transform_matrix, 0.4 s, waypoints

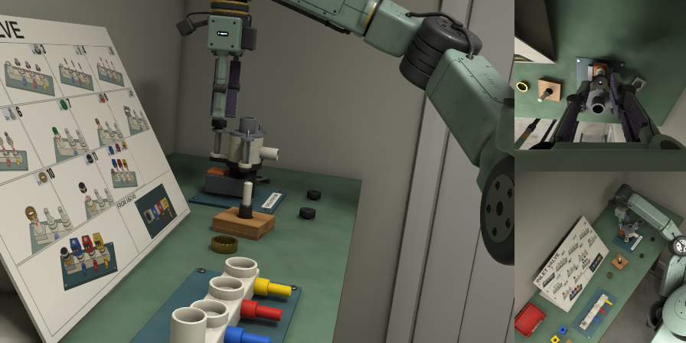R 670 -335 154, -1 0 -100, 9 -100 0, 34. Base. Camera 410 593 261, 19 -96 -21, -97 -22 10
matrix: 0.996 0.092 -0.007 0.670 0.092 -0.996 -0.001 -0.335 -0.007 0.000 -1.000 0.154; gripper: 0.034
base: 0.000 0.000 0.000

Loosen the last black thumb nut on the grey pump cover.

matrix: 0.999 0.042 0.000 0.672 0.042 -0.999 0.002 -0.335 0.000 -0.002 -1.000 0.139
